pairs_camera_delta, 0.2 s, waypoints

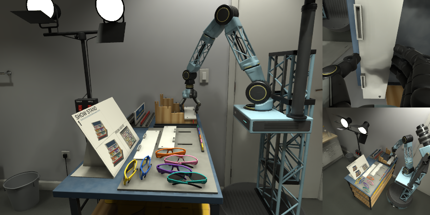R 221 26 1569, 3 98 22, -99 0 12, 77, tips 0 -51 176, 30 49 178, 0 49 178, -30 49 178. Base. Camera 452, -3 -98 -22

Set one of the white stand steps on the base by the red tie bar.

position x=+0 y=+3 z=+1 grip=-15 thumb thumb_x=+0 thumb_y=+31 thumb_z=-7 index index_x=+0 index_y=-17 index_z=-2 middle middle_x=+0 middle_y=-17 middle_z=-2 ring ring_x=+0 ring_y=-17 ring_z=-2 | base forward=+0 left=+0 turn_left=+0.0
